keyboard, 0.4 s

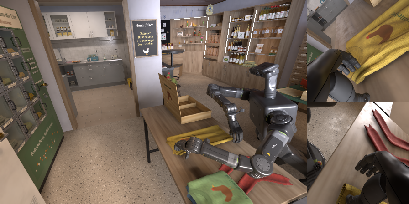R 557 711 849, -2 99 13, 24 13 -96, 58, tips 15 10 125, 21 83 126, 4 83 126, -13 84 121, -28 86 109. L 158 711 718, -5 99 13, 32 14 -94, 58, tips 15 -10 124, 21 -84 126, 4 -83 125, -13 -84 121, -27 -86 110. Base. Camera 1543, -2 42 91, 100 6 0

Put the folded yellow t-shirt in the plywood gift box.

R> a2 r13 w1 e2 z6 thumb 0 -5 0 index 0 5 0 middle 0 5 0 ring 0 5 0 little 0 2 1 L> d2 r12 s3 q1 z6 thumb 0 5 0 index 0 -5 0 middle 0 -5 0 ring 0 -5 0 little 1 -4 -1
